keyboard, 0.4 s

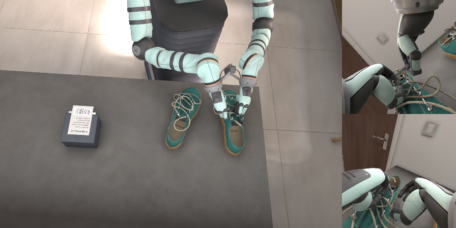R 265 920 398, 47 88 -8, -1 -8 -100, 6, tips 14 26 90, 15 53 92, 5 36 63. L 305 932 394, -16 87 -47, 2 48 88, 0, tips 14 -32 90, 16 -43 92, 5 -37 55. Base. Camera 1014, 6 92 39, 100 -6 0

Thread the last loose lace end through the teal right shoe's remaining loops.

L> d7 r2 w1 thumb 0 -2 -1 index 1 2 -1 middle 0 -1 -2
